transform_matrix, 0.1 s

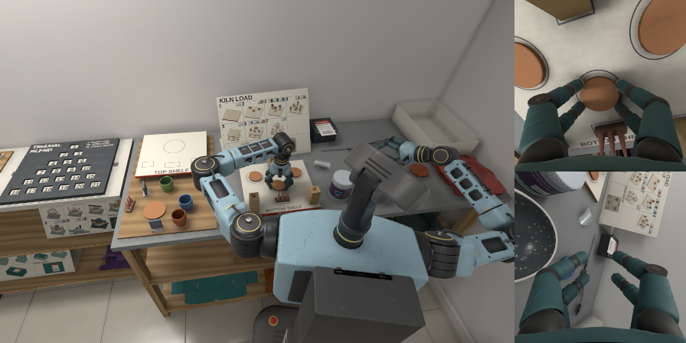R 563 -231 185, 57 65 -50, 33 37 87, 32, tips 18 -24 131, 19 24 131, -19 25 131, -19 -24 131. L 480 162 30, 0 0 -100, 1 -100 0, 43, tips 19 29 131, 19 -30 131, -19 -30 131, -19 29 131. Base. Camera -321 182 918, 70 6 -72, 11 -99 2
right matrix: -0.749 0.332 0.573 0.563 0.663 0.372 0.650 -0.231 0.003 0.867 -0.499 0.185; gripper: 0.032; thumb: 0.018 -0.024 0.131; index: 0.019 0.024 0.131; middle: -0.019 0.025 0.131; ring: -0.019 -0.024 0.131
left matrix: 1.000 0.007 -0.001 0.480 0.007 -1.000 0.004 0.162 -0.001 -0.004 -1.000 0.030; gripper: 0.043; thumb: 0.019 0.029 0.131; index: 0.019 -0.030 0.131; middle: -0.019 -0.030 0.131; ring: -0.019 0.029 0.131
base: 0.000 0.000 0.000

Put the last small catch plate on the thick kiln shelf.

right matrix: -0.749 0.332 0.574 0.563 0.663 0.373 0.649 -0.231 0.001 0.866 -0.500 0.185
left matrix: 1.000 0.007 -0.002 0.480 0.007 -1.000 0.005 0.162 -0.001 -0.005 -1.000 0.030; gripper: 0.056; thumb: 0.019 0.037 0.131; index: 0.019 -0.037 0.131; middle: -0.019 -0.037 0.131; ring: -0.019 0.036 0.131
